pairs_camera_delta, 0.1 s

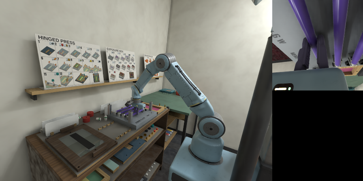R -4 178 983, -5 97 22, -82 -17 55, 14. Base. Camera 1254, 6 -98 -21

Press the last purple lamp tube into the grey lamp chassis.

position x=+0 y=-1 z=+0 rotation rx=+0.0 ry=+0.0 rz=-0.1 grip=+15 | base forward=+0 left=+0 turn_left=+0.0
